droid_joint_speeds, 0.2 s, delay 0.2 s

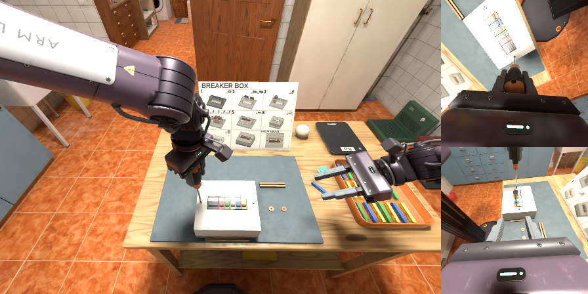R joints 121 95 -126 112 -60 51 -150, 380 -263 232, 1 86 -51, 100 -1 1, 46. L joints 142 17 -131 119 -47 33 -119, 403 68 240, -1 -1 -100, -81 58 0, 33. Torso joints 751. Base. Camera 133 -2 651, 67 1 -74, 1 -100 0

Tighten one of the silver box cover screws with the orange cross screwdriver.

[0.00, 0.02, 0.01, 0.01, -0.01, 0.00, -0.01, 0.58, -0.01, 0.08, 0.11, -0.02, -0.15, 0.08, 0.54, 1.00, 0.000, 0.000, 0.000, 0.00]
